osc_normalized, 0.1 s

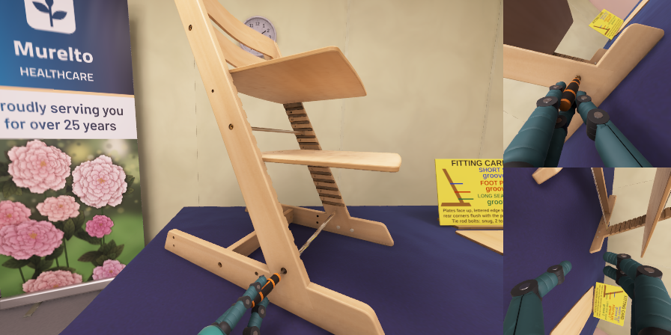R 485 -388 222, 83 25 -49, 47 15 87, 46, tips 0 -32 145, 12 31 147, -12 32 146. L 527 19 69, 85 -53 3, -28 -49 -82, 2, tips 0 -10 149, 12 -41 157, -12 -18 157. Base. Head 5 7. Camera 200 9 362, 99 9 -13, 9 -100 0

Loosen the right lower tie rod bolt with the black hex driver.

[0.000, 0.000, 0.000, 0.000, 0.000, 0.000, 0.27, 0.000, 0.000, 0.000, 0.000, 0.000, 0.000, 0.000, 0.000, 0.000, 0.000, 0.000, 0.000, 0.000, 0.000, 0.000, 1.00, 0.000, -0.019, -0.022, 0.000, 0.021, -0.006, 0.000, 0.010, -0.004, 0.000, 0.000, 0.000, 0.000, 0.000]
